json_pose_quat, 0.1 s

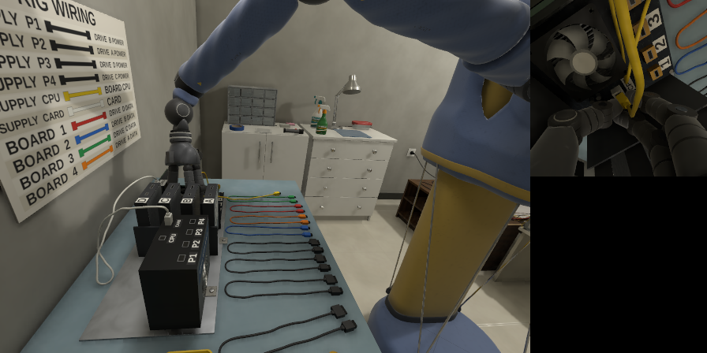R 16 -1069 860, 35 8 -93, 48 84 25, 0, tips 0 -6 175, 15 18 179, -15 2 176. Base. Camera 622 -898 1231, -91 9 -41, 6 100 7
{"arm": {"position": [0.016, -1.069, 0.860], "rotation": [0.161, 0.268, 0.946, 0.088], "gripper": 0.000, "thumb": [0.000, -0.006, 0.175], "index": [0.015, 0.018, 0.179], "middle": [-0.015, 0.002, 0.176]}, "base": [0.000, 0.000, 0.000]}

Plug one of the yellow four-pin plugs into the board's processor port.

{"arm": {"position": [0.017, -1.071, 0.854], "rotation": [0.161, 0.263, 0.946, 0.096], "thumb": [0.000, 0.014, 0.163], "index": [0.015, -0.006, 0.169], "middle": [-0.015, -0.013, 0.168]}}
